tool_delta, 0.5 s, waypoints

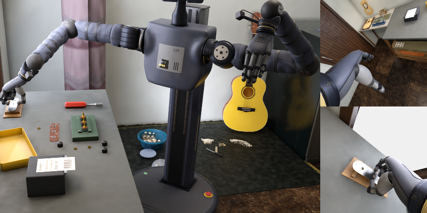R -609 719 1567, 0 100 0, -97 0 -22, 18, tips 17 23 107, 17 69 108, 6 43 71, -10 41 63, -21 40 57. L 325 394 1217, 0 100 0, 45 0 89, 96, tips 15 12 123, 21 -106 124, 4 -106 125, -13 -107 122, -28 -104 102. Camera 740, 2 40 92, 100 -6 0

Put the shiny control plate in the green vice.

R500500486500500501485t500504499i501494498m500500500r500500500l500500499 L500499500
